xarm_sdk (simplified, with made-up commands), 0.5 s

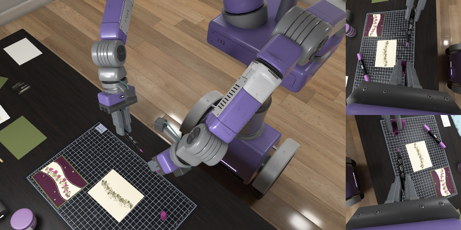R 619 -114 122, 26 40 -88, 96 -10 24, 13. L 636 34 123, 16 -53 -83, -96 10 -25, 13. Camera 914 329 879, -45 -39 -80, -67 74 2
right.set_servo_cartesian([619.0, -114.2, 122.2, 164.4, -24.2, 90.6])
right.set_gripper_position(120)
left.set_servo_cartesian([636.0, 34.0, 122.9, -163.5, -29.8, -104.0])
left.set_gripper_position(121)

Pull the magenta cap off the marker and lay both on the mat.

right.set_servo_cartesian([618.8, -113.7, 122.1, 164.5, -24.2, 90.5])
right.set_gripper_position(5)
left.set_servo_cartesian([632.9, 36.4, 108.2, -166.1, -30.5, -97.8])
left.set_gripper_position(0)
